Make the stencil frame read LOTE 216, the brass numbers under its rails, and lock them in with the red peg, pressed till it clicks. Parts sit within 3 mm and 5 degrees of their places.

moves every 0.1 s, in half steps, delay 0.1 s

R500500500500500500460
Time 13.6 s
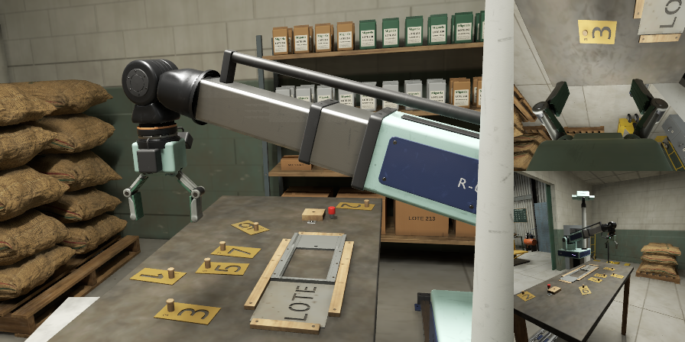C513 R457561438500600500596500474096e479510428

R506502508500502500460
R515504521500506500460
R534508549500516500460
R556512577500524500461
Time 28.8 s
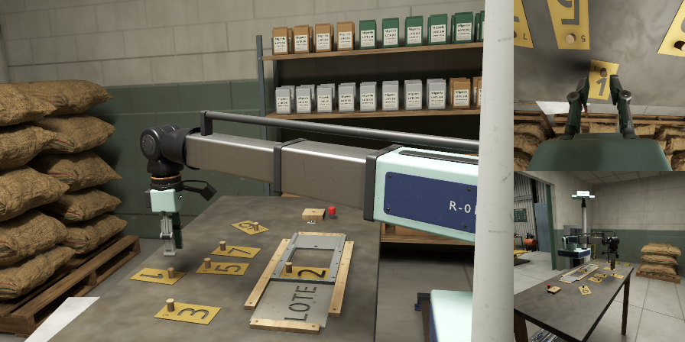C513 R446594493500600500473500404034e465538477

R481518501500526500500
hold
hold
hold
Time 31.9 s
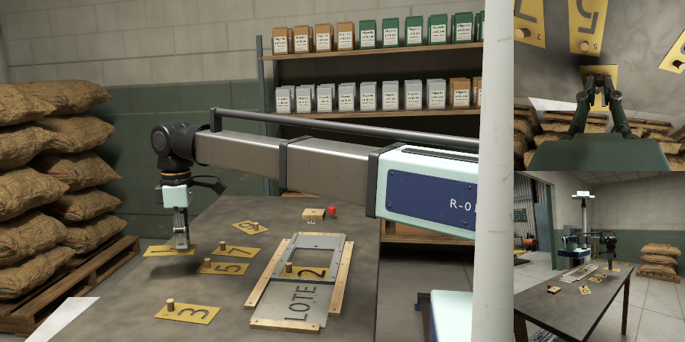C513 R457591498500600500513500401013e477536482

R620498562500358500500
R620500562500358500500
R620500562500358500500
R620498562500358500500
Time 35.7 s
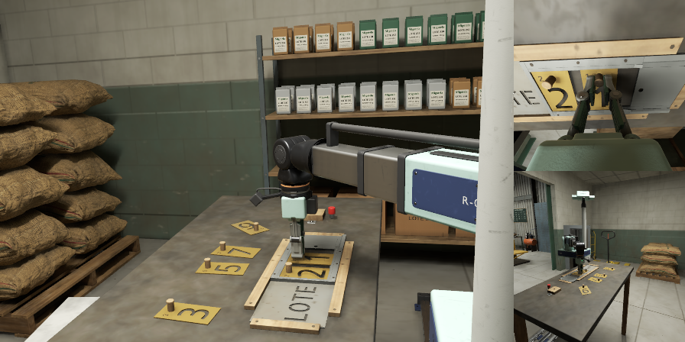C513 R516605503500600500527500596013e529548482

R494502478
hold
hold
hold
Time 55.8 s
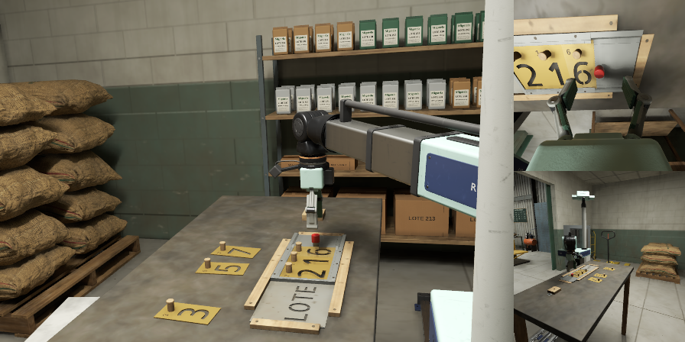C513 R528588523500600500526500596073e539532500

R500396500
R500422500
R500444500
R500468500
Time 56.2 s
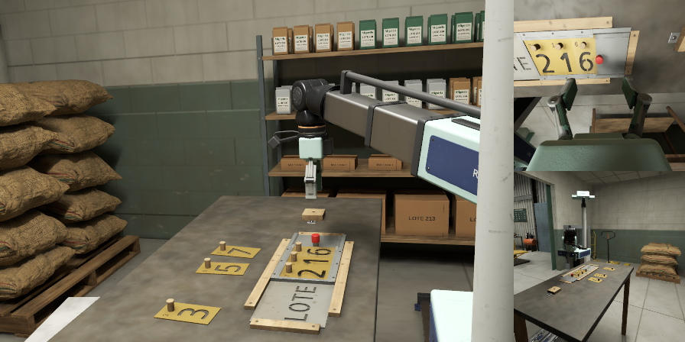C513 R528573522500600500526500596073e539520500

R500484500
hold
hold
hold
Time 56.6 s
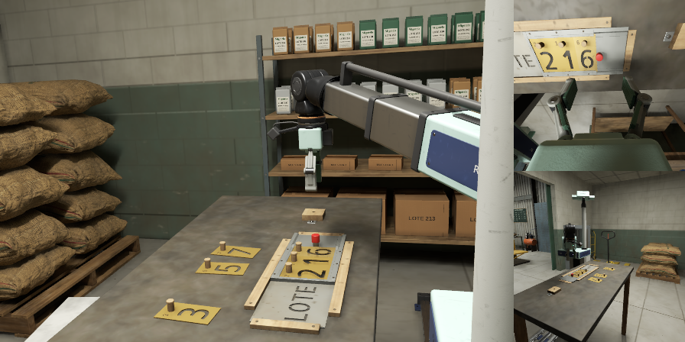C513 R529570522500600500526500596073e539518500

hold
hold
hold
hold
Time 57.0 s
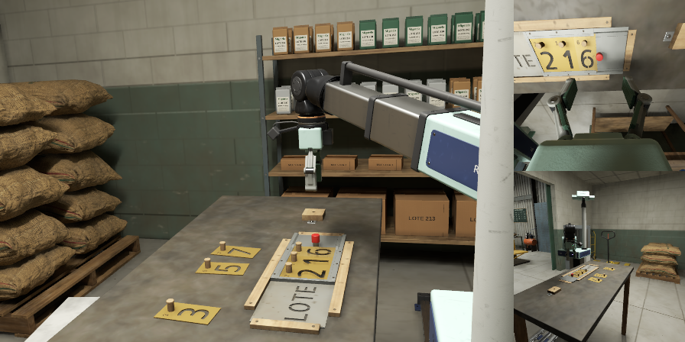C513 R529570522500600500526500596073e539518500

hold
hold
hold
hold
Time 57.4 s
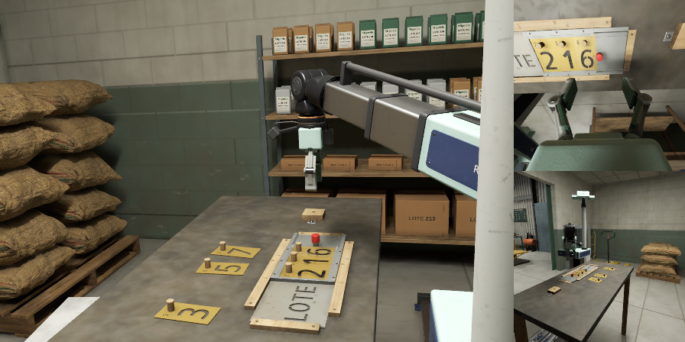C513 R529570522500600500526500596073e539518500

done
